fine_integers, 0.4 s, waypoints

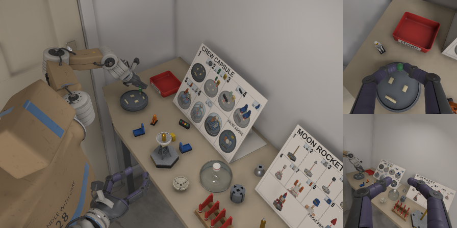R 298 30 482, 28 96 -7, 94 -26 20, 32, tips 0 -25 146, 0 24 147. L 47 796 77, 16 55 -82, 96 -29 0, 10, tips 0 14 146, 0 -13 146. Base. Camera 562 -607 1362, -18 69 -70, 97 24 -2
29833,3042,48204,-13929,-12848,-15145,3175,0,-2458,14624,0,2377,14659,4707,79581,7667,-21624,-16101,-6747,1004,0,1381,14554,0,-1283,14566,0,0,0

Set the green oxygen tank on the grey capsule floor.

29841,3047,48205,-13917,-12844,-15159,3229,0,-2468,14622,0,2428,14623,4528,79746,6910,-21626,-16101,-6745,0,0,390,14147,0,118,13981,1,6,3
